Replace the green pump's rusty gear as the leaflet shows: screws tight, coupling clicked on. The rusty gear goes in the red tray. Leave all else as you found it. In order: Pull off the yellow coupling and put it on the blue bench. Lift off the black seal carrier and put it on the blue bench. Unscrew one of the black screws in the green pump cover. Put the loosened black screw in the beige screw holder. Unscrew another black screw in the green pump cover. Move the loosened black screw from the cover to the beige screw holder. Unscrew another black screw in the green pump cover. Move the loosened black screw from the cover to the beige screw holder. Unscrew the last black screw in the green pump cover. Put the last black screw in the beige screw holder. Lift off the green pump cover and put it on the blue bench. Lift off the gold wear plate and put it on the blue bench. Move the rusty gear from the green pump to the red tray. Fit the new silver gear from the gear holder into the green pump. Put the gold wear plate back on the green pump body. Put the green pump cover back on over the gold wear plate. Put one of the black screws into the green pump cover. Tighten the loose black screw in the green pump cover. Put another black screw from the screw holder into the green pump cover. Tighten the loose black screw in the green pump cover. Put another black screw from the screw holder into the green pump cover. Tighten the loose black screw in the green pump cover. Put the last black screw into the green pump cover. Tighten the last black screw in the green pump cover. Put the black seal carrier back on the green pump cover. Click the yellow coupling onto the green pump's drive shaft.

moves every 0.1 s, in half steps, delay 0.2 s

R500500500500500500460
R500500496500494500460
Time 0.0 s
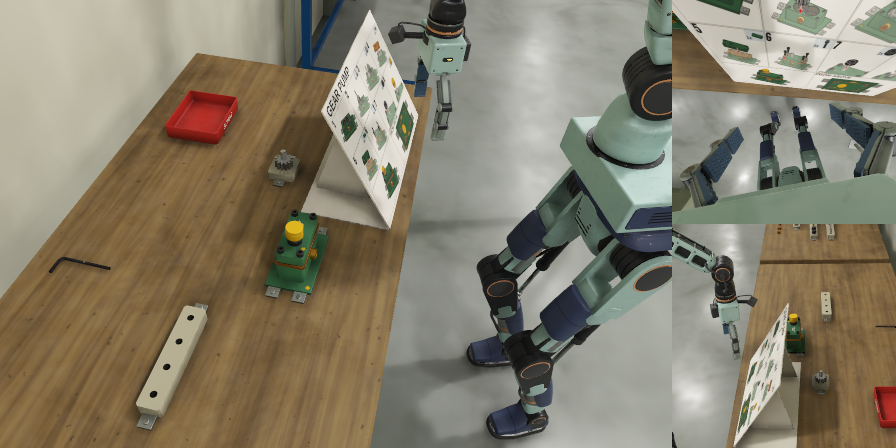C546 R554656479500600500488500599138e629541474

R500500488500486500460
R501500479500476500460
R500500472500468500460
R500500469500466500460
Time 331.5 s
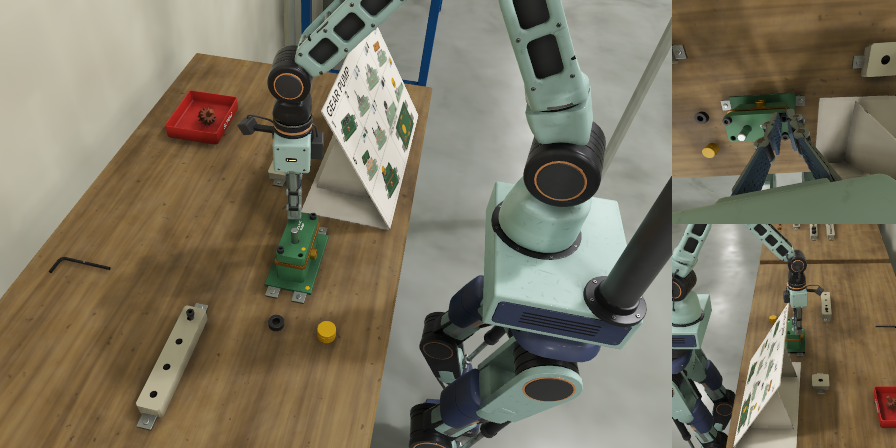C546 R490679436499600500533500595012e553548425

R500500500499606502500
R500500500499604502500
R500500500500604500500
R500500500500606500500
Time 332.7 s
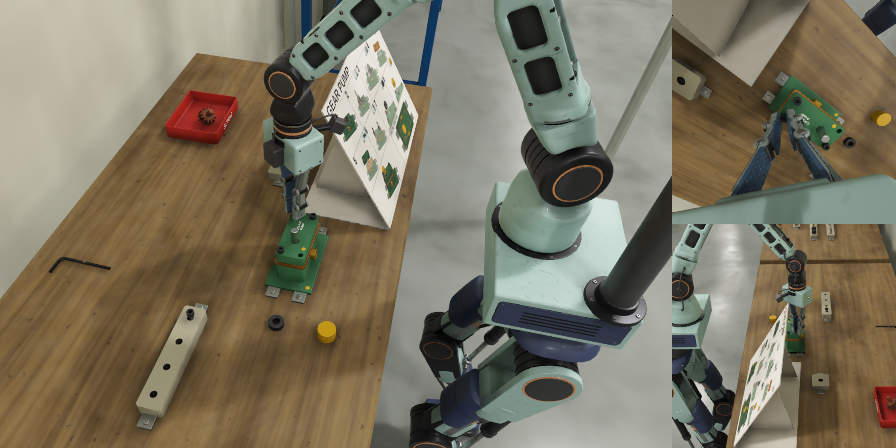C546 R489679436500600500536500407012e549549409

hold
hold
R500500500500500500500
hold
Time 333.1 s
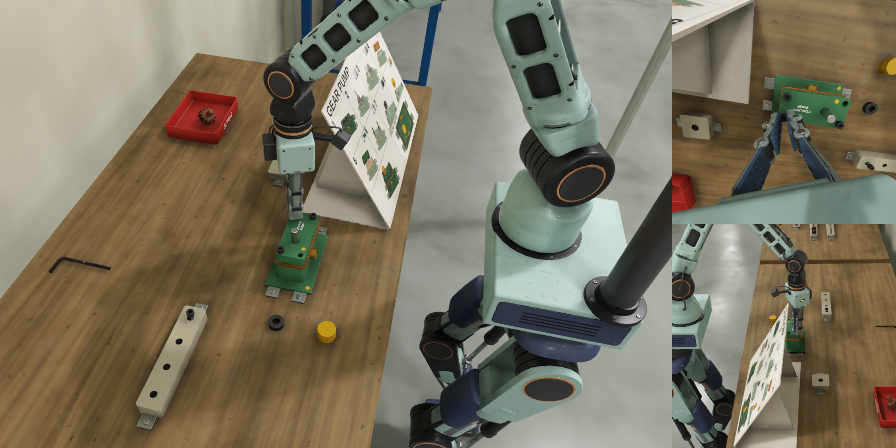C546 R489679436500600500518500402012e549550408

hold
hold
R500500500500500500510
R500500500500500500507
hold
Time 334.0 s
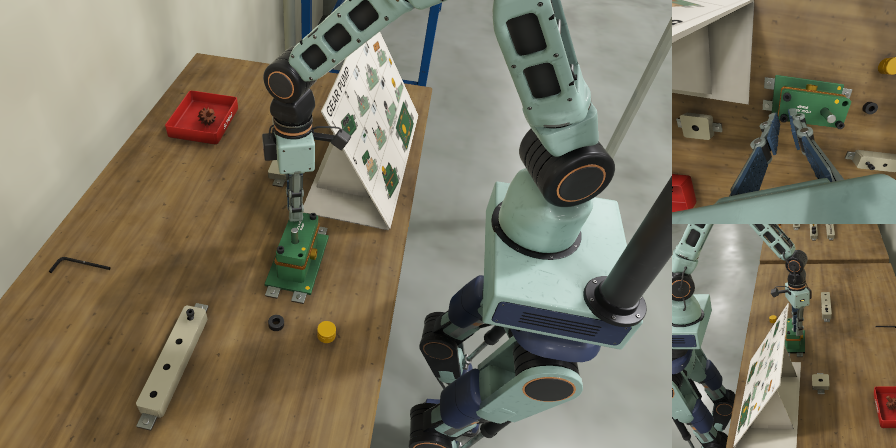C546 R490679436500600500518500402019e549550408

R500500500500400500500
R500500500500394500500
R500500500500394500500
R500500500500394500500
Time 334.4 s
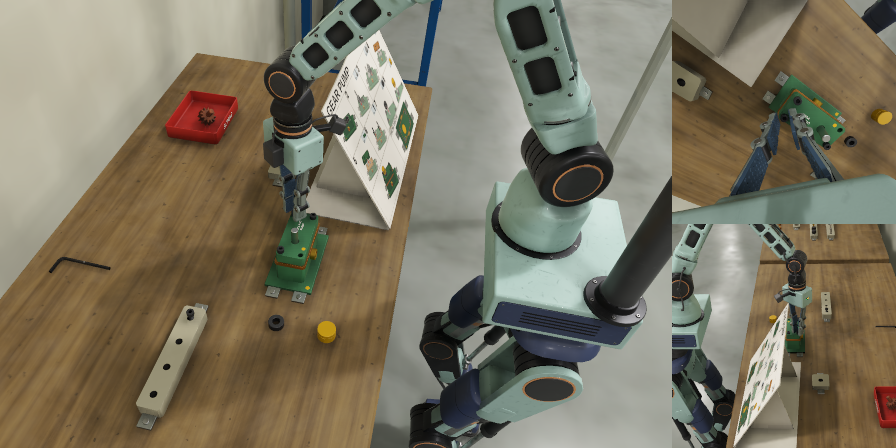C546 R489679436500600500582500443019e550549412

R501500498500394500500
R500498500500394500500
R500498500500394500500
R500500500500392500500
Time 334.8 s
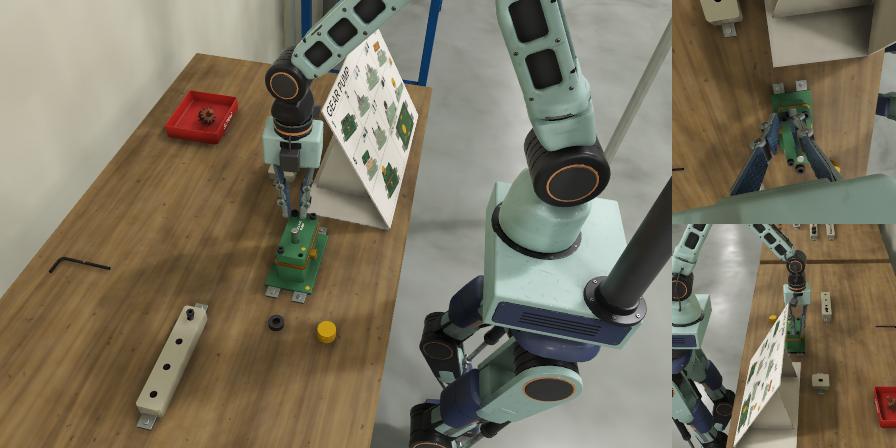C546 R490678436500600500598500520019e551549417

R500502500502394501500
R500500500502396501500
R500500500501394498500
R500500500501394498500
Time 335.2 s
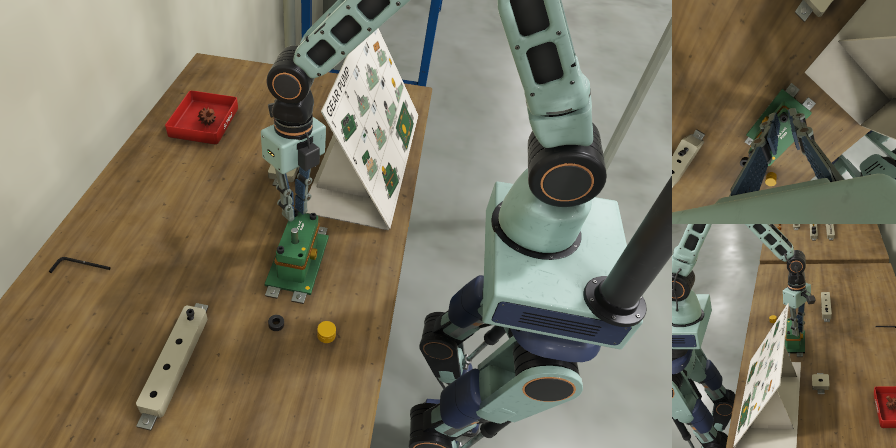C546 R490679436499600500561500580019e553548422

R498500499500394500500
R500500500500394500500
R500500500500394500500
R500500500500396500500
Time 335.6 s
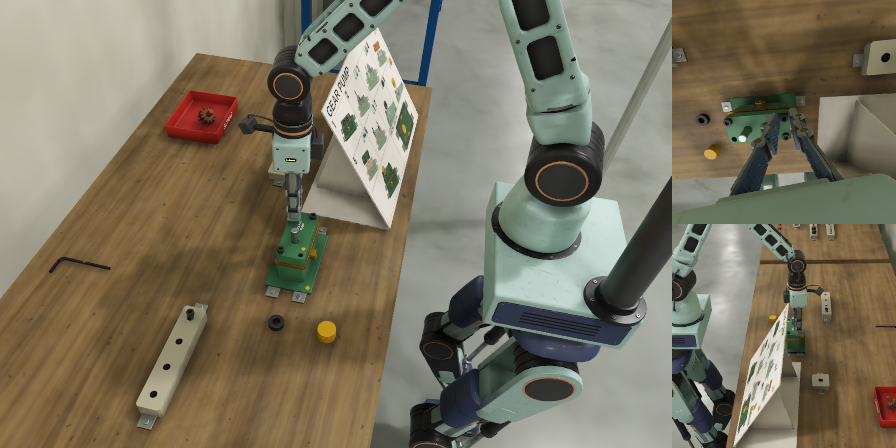C546 R490679436500600500474500596019e554549427

R500500500500428500500
R500500500500470500500
hold
hold
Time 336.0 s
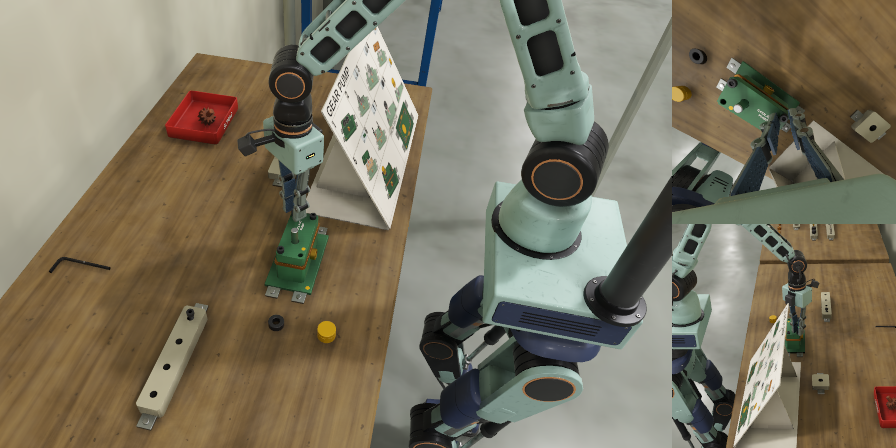C546 R489679436500600500435500576019e554549431

R500500500500502500481
hold
hold
hold
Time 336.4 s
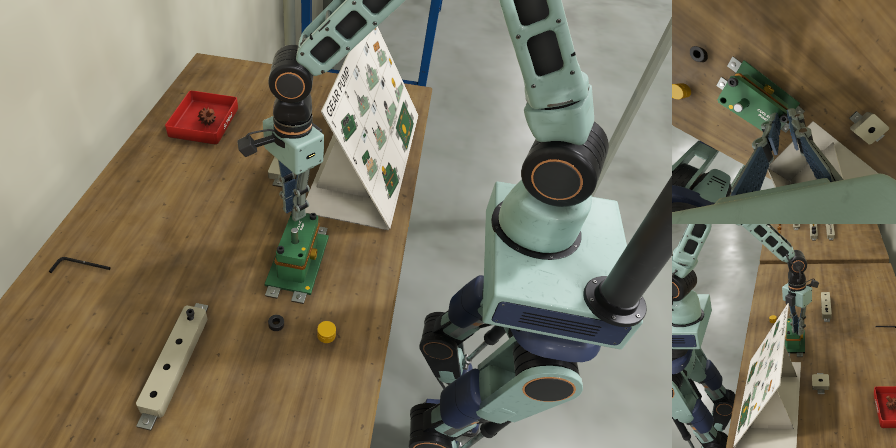C546 R490679436500600500436500577011e554549431

hold
hold
R500500500500506500500
R500500500500528500500
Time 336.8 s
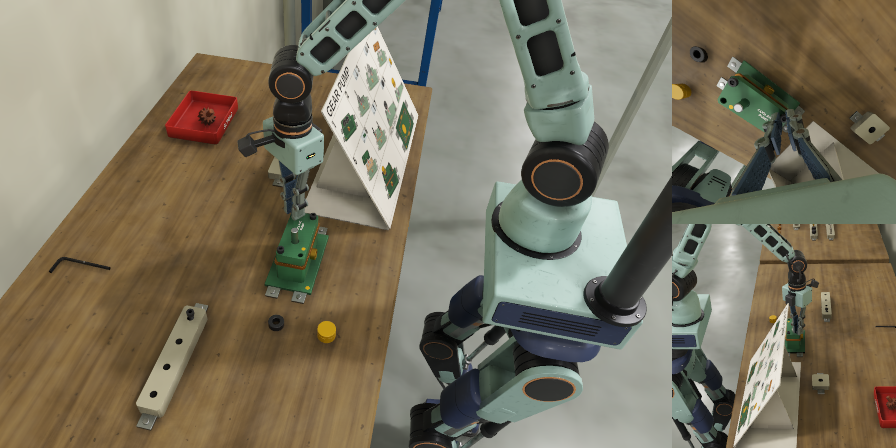C546 R490679436500600500437500577011e554549431

R500500500500548500500
R500500500500552500500
R500500500500548500500
R500500500500546500500
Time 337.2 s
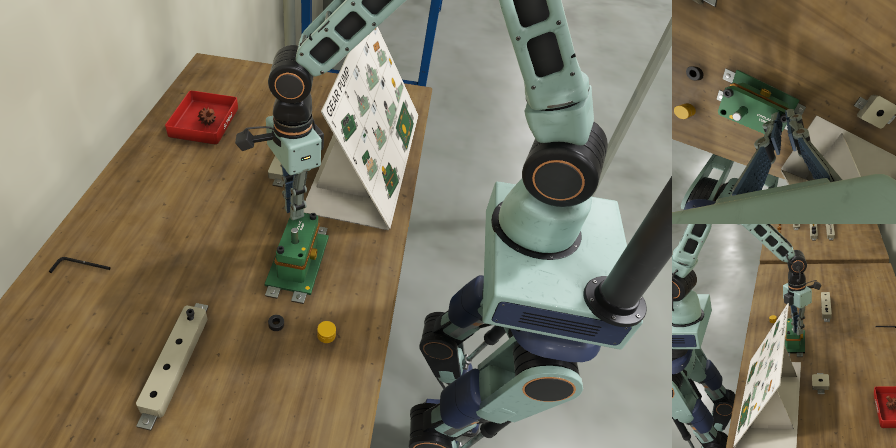C546 R489679436500600500466500594011e554549428

R500500500500546500500
R500500500500546500500
R500500500500546500500
R500500500500546500500
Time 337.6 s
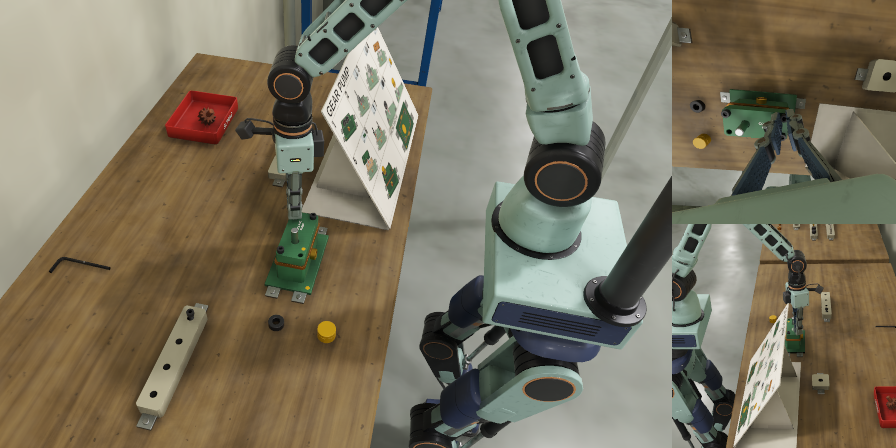C546 R489679436500600500501500600011e553549426

R500500500500546500500
R500500500500548500500
R500500500500546500500
R500500500500546500500
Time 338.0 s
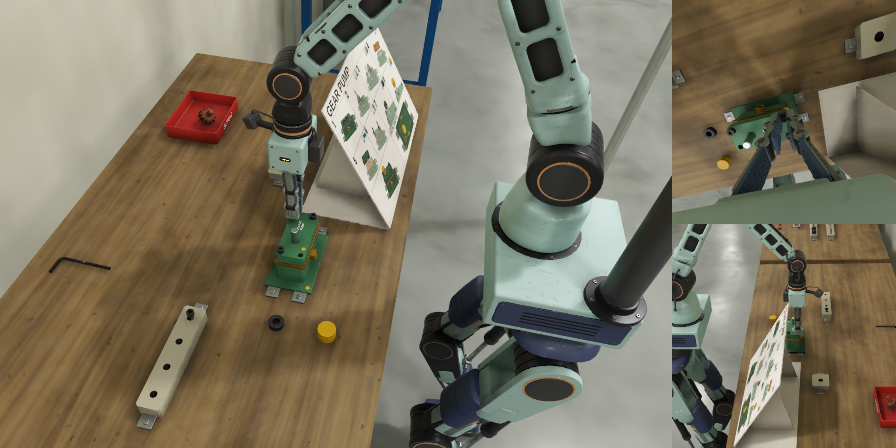C546 R489679436500600501532500595011e553549424

R500500500497548501500
R500500500499548502500
R501500498500544500500
R500500500500488500500
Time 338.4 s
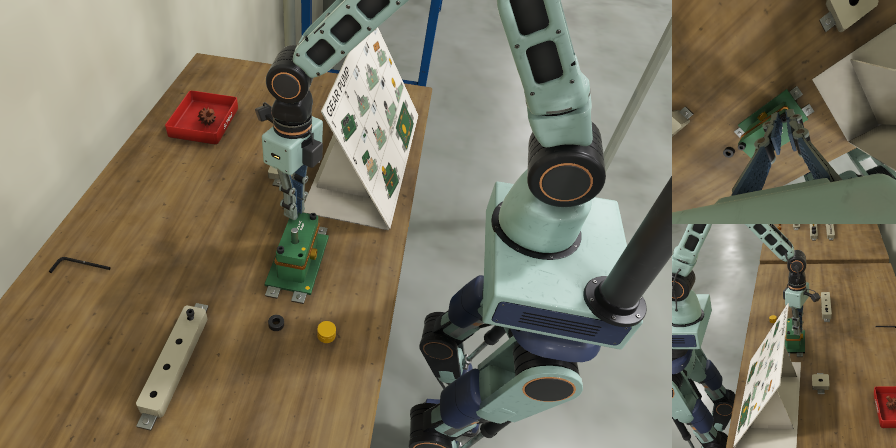C546 R489679436499600500566500575011e552548422

hold
hold
hold
hold
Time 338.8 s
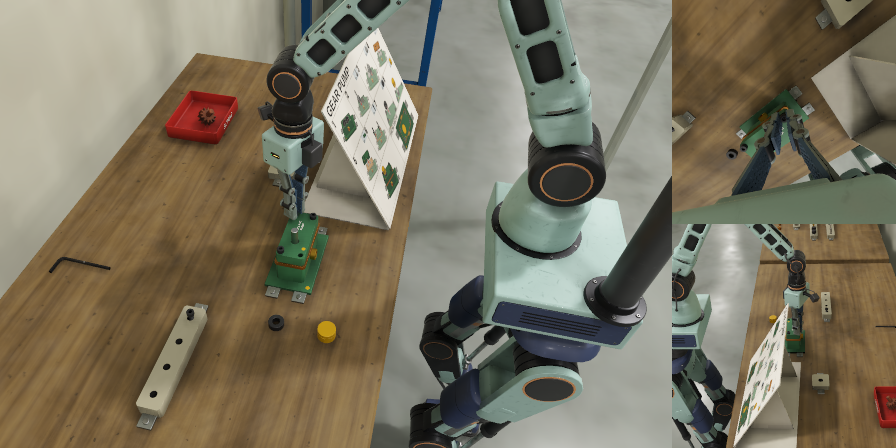C546 R489679436499600500559500581011e552548422

R500500500500498500510
hold
hold
hold
R500500500500490500500
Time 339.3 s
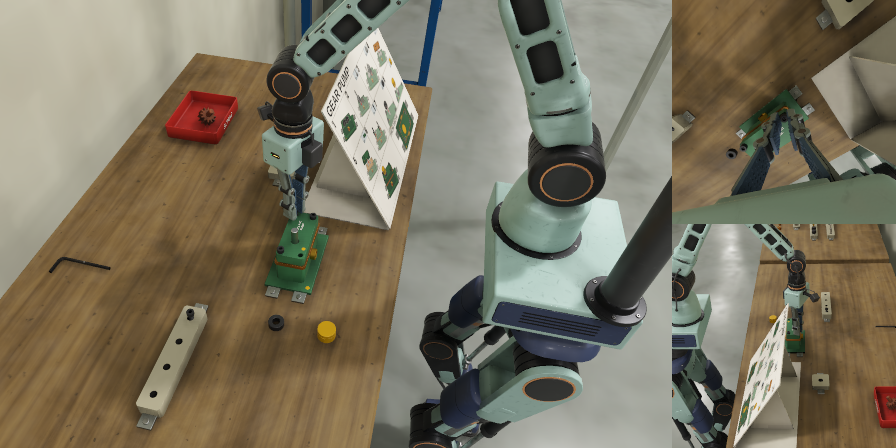C546 R489679436499600500559500581021e552548422

R500500500500466500500
R500498500501444498500
R500498500501434498500
R500496500500440500500
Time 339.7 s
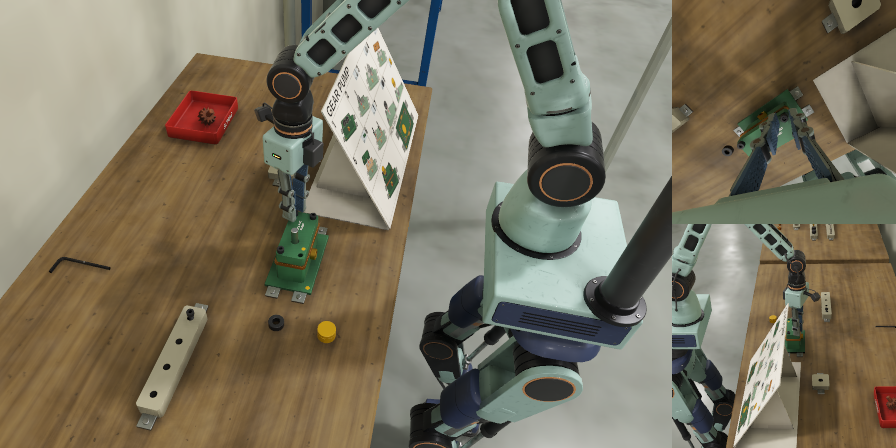C546 R490679436500600500544500590021e553548423

R500488500500462500500
R496474495500478500500
R483458478500478500500
R468454460500472500500
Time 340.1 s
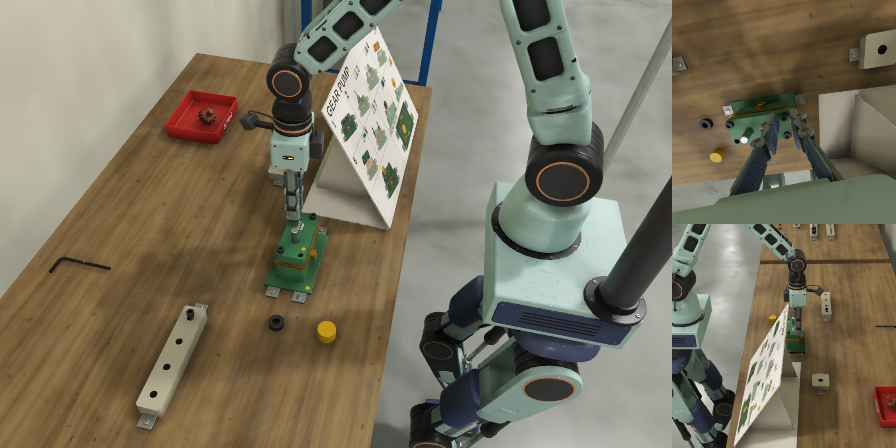C546 R489675435500600500506500600021e555548424

R452470441500466500500
R444490431500464500500
R439498426500464500500
R440500424500464500500
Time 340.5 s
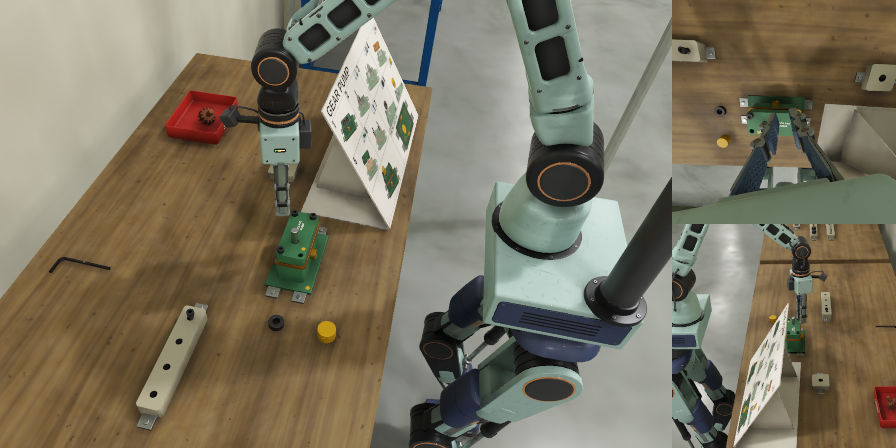C546 R481669426500600500485500599021e552549422

R439502426500464500500
R439502426500464500500
R439500426499464502500
R440502424499464502500
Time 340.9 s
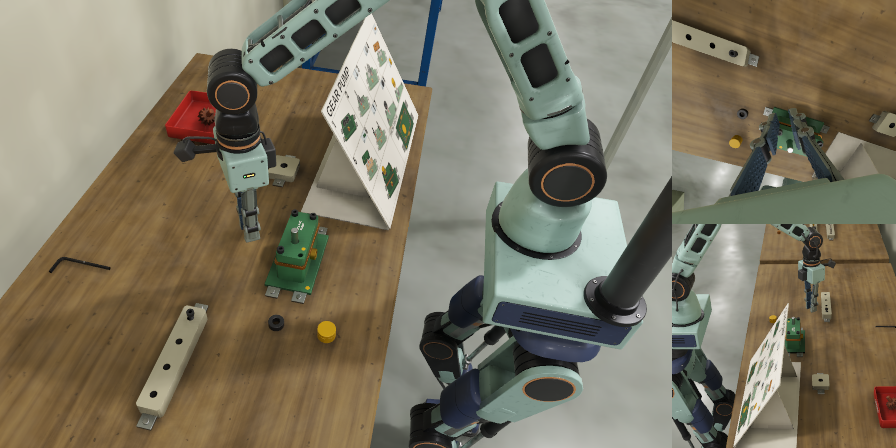C546 R468669410501600500458500591021e541555419

R443510428499464502500
R444520431499464502500
R451538442499466502500
R463552452499468502500
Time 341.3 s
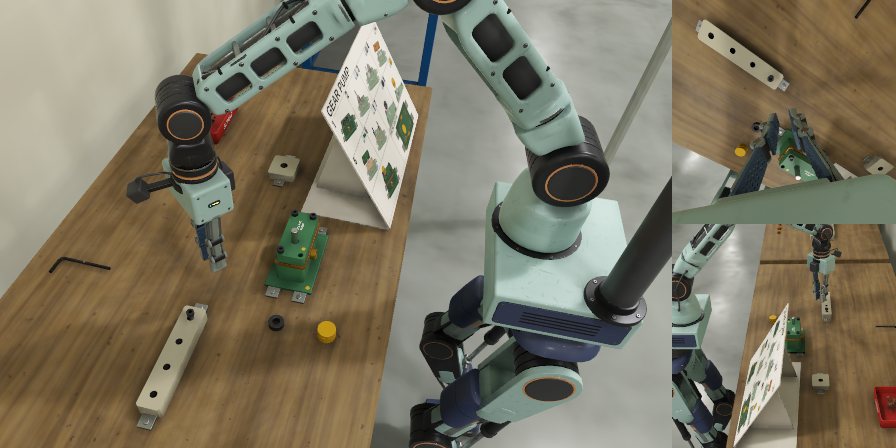C546 R453671392501600500432500574021e530565414

R480554474499476502500
R490544489499482502500
R497522498
R500506500
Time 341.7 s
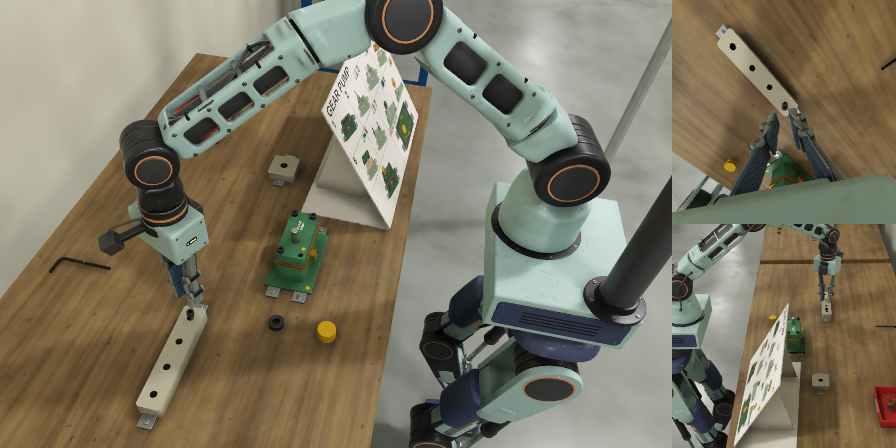C546 R448682385501600500419501559021e522574411

hold
hold
hold
R500518500
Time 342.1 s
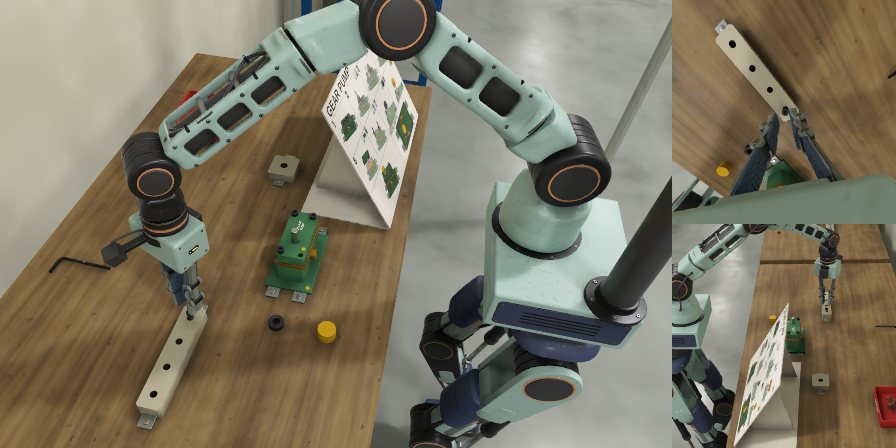C546 R448683385500600500419500558021e522574412

R499536502
R499538502
R499528502
R500514500
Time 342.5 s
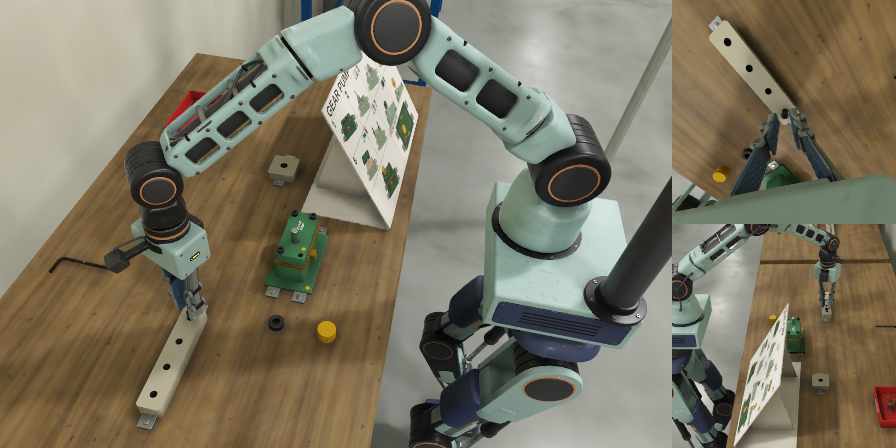C546 R447689385500600500419501558021e520576411

hold
hold
R500498500500500500479
hold
R500500500
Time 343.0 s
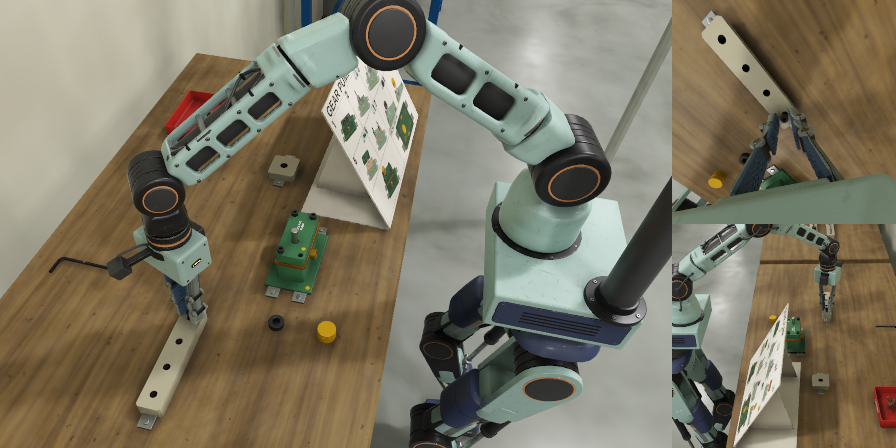C546 R447690385500600500419500558018e519577411

hold
hold
hold
R500496500
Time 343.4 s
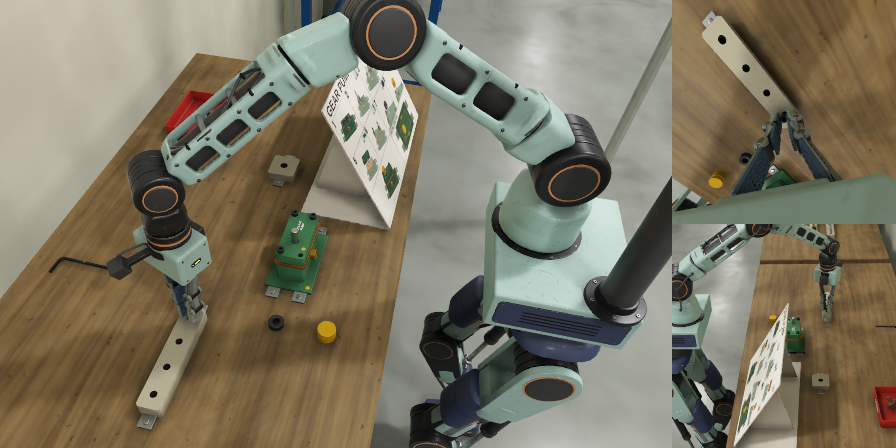C546 R447690385500600500419500558012e519577411

R500478500
R500458500500502500500
R502448501500504500500
R502444501500504500500
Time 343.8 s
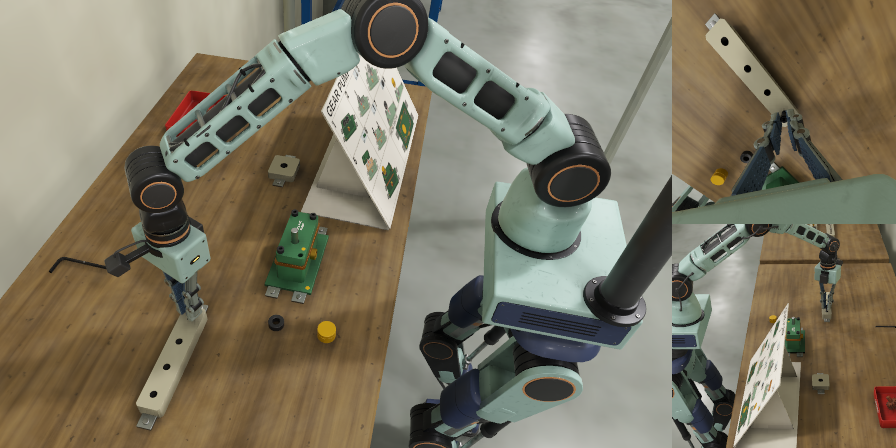C546 R447685385500600500419500559012e521575411

R507430504500504500500
R519414511500506500500
R546420525500506500500
R571444538501506498500
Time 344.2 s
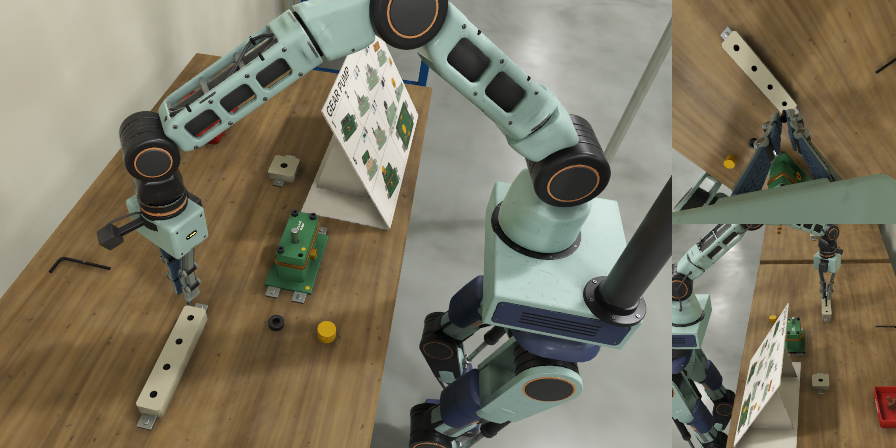C546 R449670387499600500421500562012e527567412

R585470549501506498500
R594490554501508498500
R598500554499508497500
R598502554499506497500
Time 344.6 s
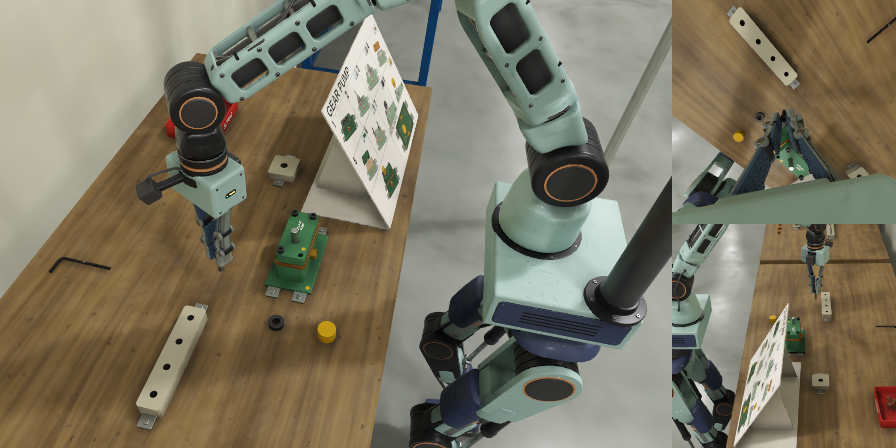C546 R467662396499600500425499566012e544553417

R596508553502506497500
R588518548502506497500
R564530536501506498500
R541538525
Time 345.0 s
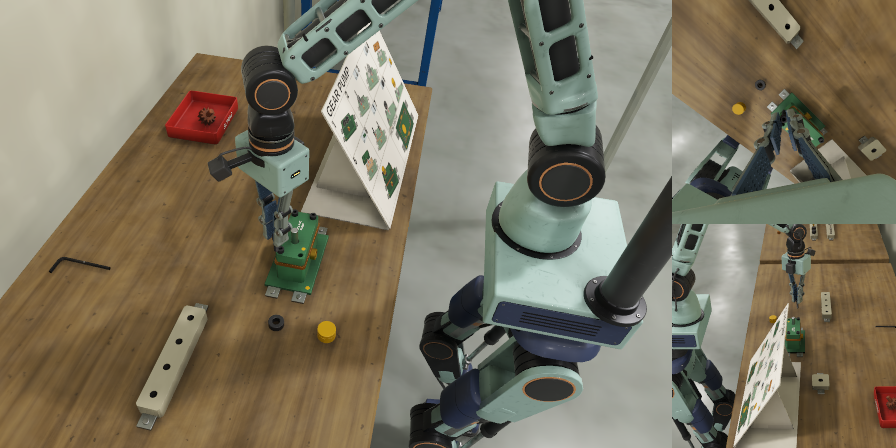C546 R488664407499600500428499569012e560544418

R517528510501502498500
R503512502
hold
R500500500
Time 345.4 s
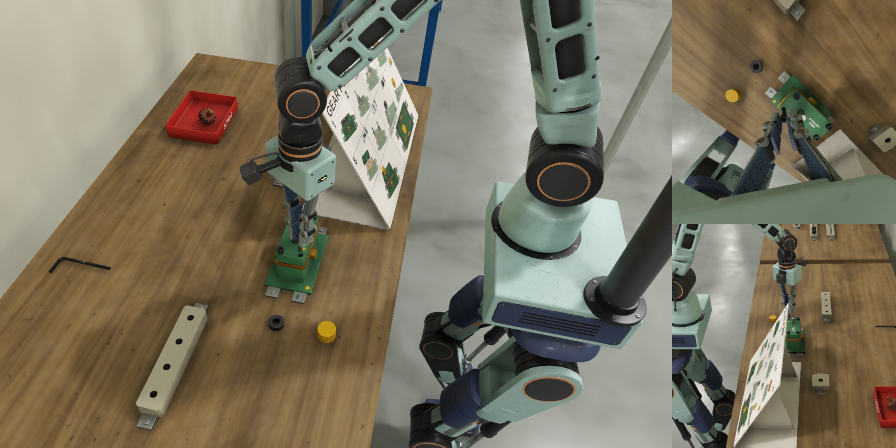C546 R493670410500600500429500571012e561544419

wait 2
R500502500
R500506500
R500510500
R500512500
R500512500
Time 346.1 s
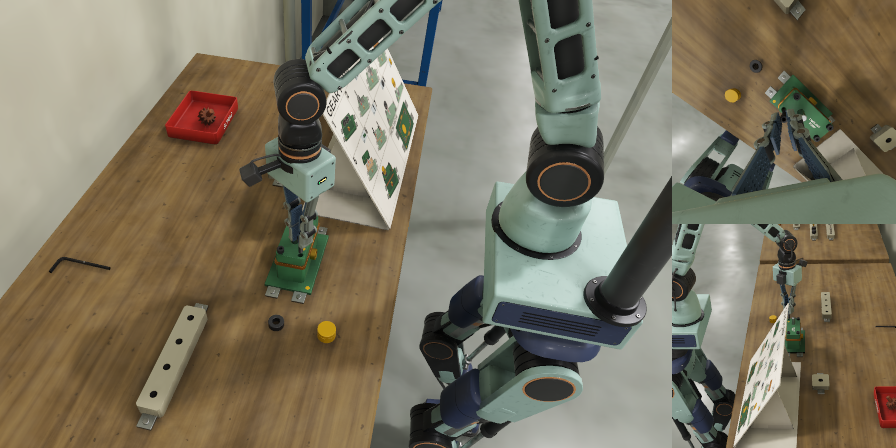C546 R494671411500600500429500571012e560544419

R498512499
R500510500
R500510500
R500512500
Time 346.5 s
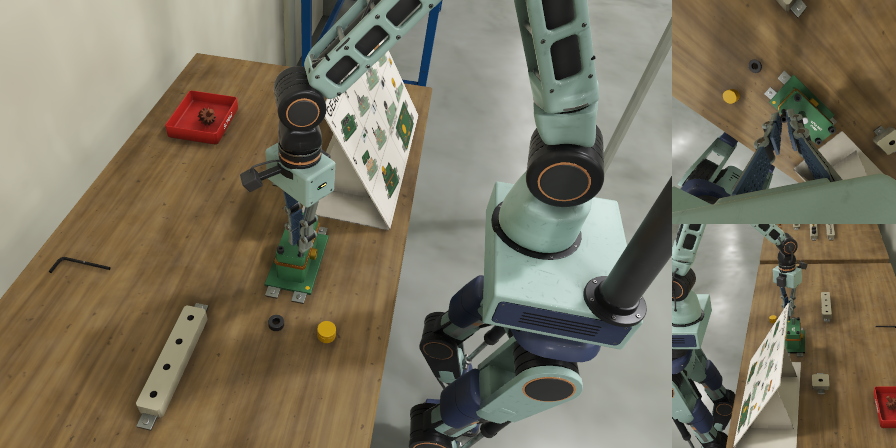C546 R493673411500600500429500571012e559545419

R500512500
R500510500
R500510500
R500512500
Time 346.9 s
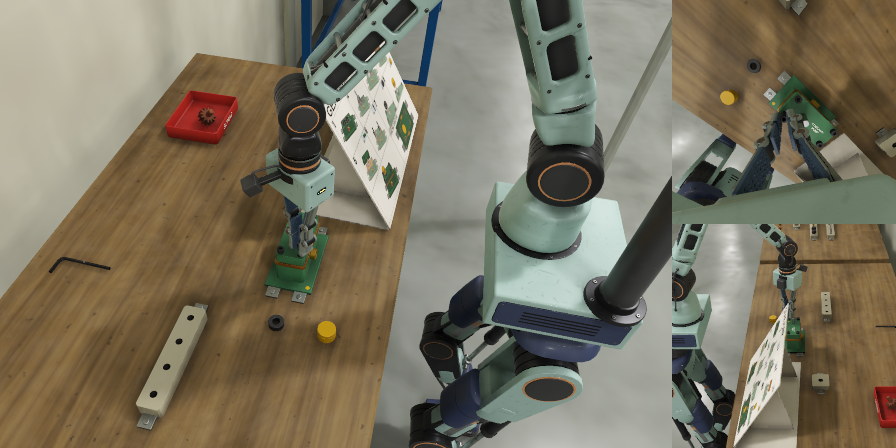C546 R493676411500600500429500571012e557546420

R500512500
R500510500
R500506500
hold
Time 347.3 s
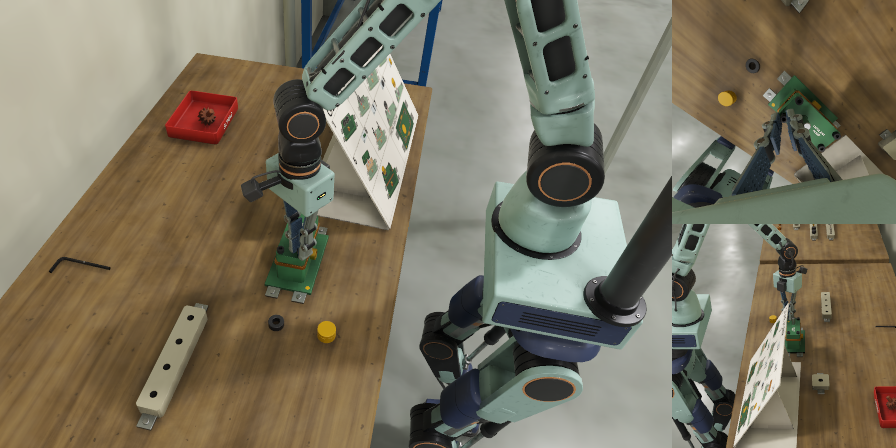C546 R493678410500600500429500571012e555547420

hold
R502502501500542500500
R502504501500586500500
R502504501500602500500
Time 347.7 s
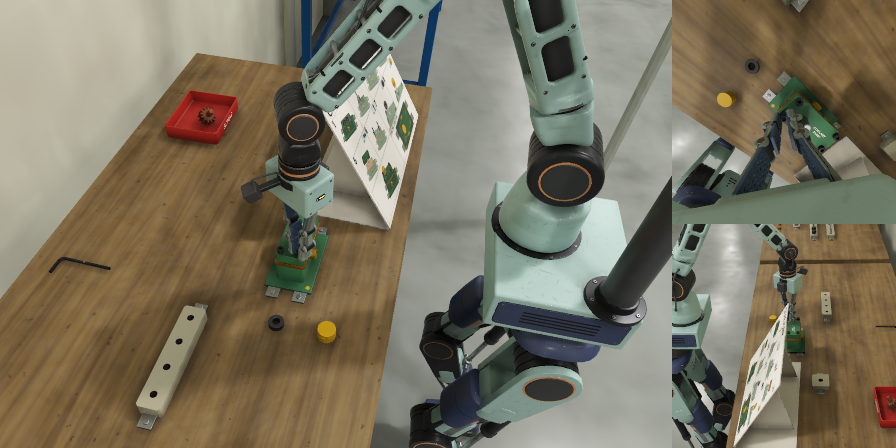C546 R493679410500600500439500579012e555547419

R502504501498602499500
R502504501499602502500
R502504501500604500500
R502504501498604499500
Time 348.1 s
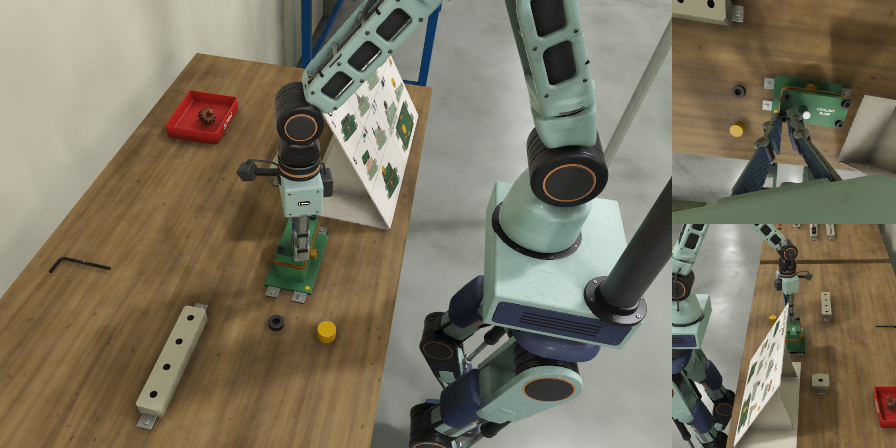C546 R493679410500600500511500599012e555546415

R502504501498602499500
R502504501500602500500
R502504501500602500500
R503504502500604500500
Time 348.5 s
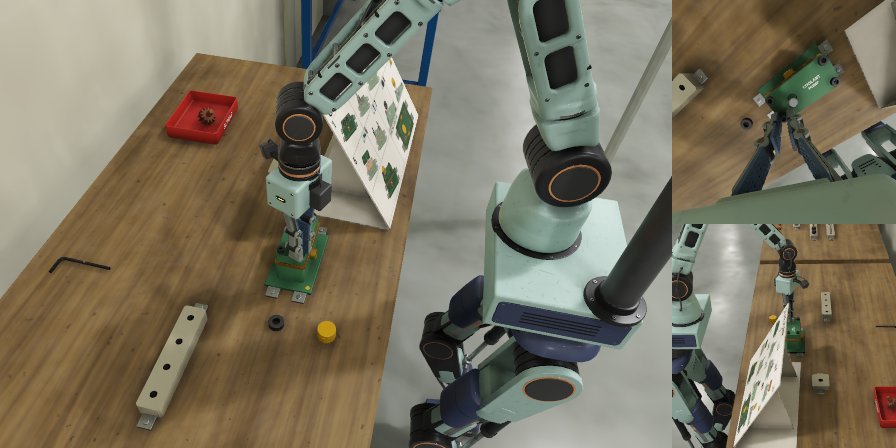C546 R493679410500600500578500563012e555546410

R503504502500604500500
R503504502498604499500e497502489
R503504502498602499500
R503506502500604500500
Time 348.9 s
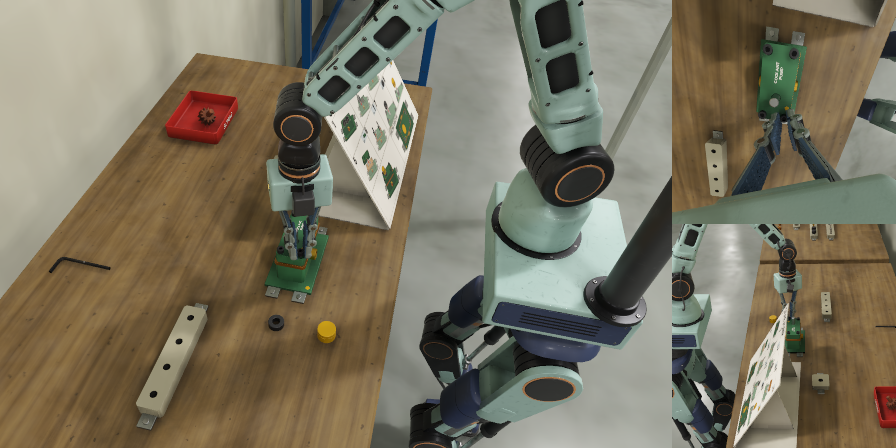C546 R493679410500600500600500490012e555546407

R503506502500602500500
R503506502500604500500
R503506502500596500500
R503506502501560498500
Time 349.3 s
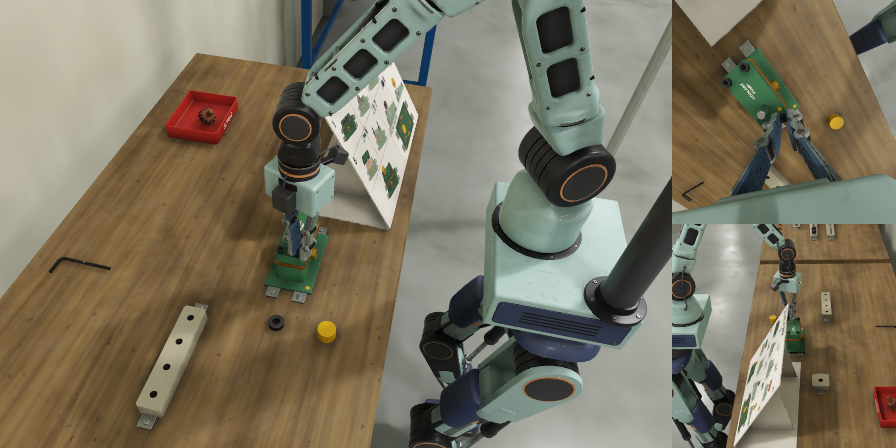C546 R493679410499600500563500423012e555547402

hold
hold
hold
R500500500500500500500
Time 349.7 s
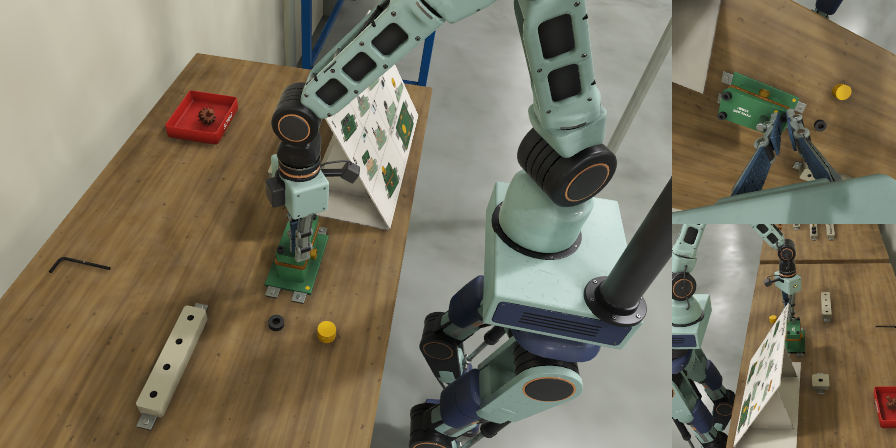C546 R493679410499600500541500409012e555547401

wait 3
R500500500500500500510
R500500500500500500507
hold
hold
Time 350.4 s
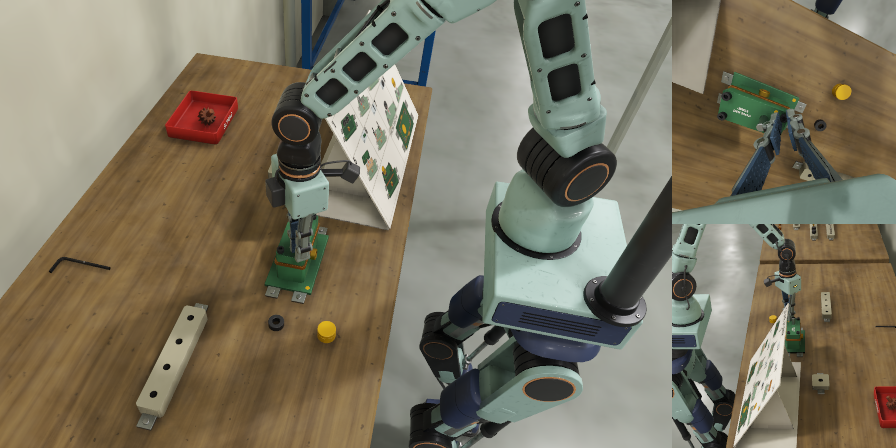C546 R493679410499600500541500409019e555547401

R500500500500484500500
R502502501501444498500
R503502502501412498500
R502498501500400500500
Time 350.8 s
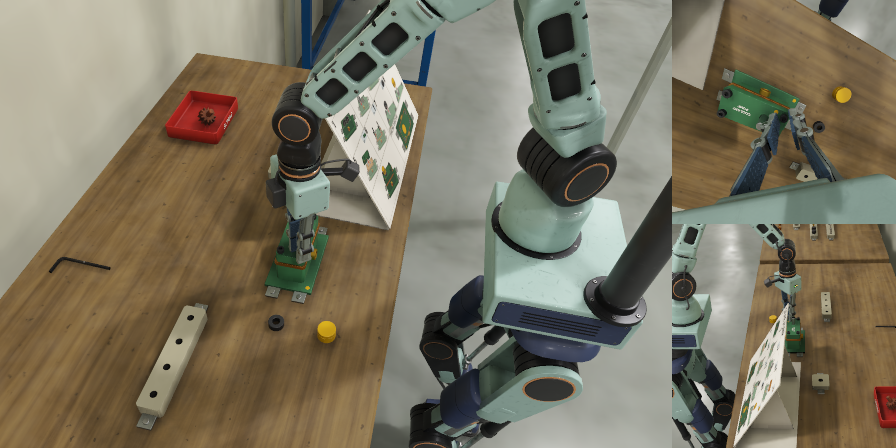C546 R493679410500600500565500424019e555547402

R500496500500400500500
R500496500500400500500
R498496499500398500500
R500498500500398500500
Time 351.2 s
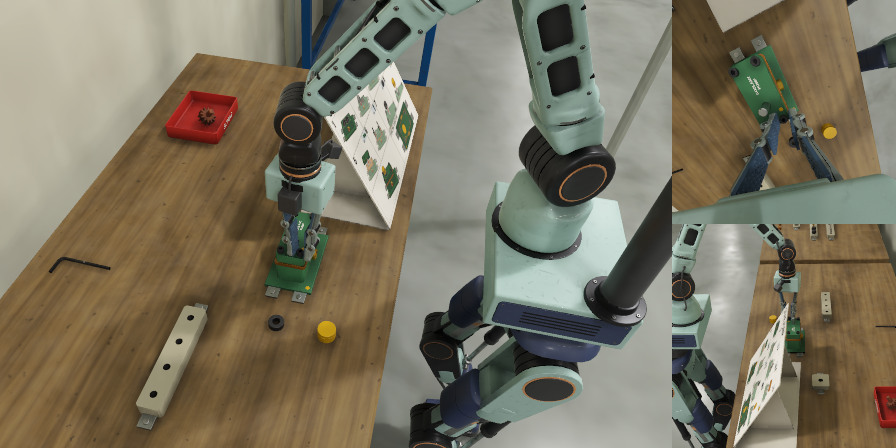C546 R493678410500600500600500491019e556546406

R500500500500398500500
R500500500500400500500
R500500500500398500500
R500500500501398498500
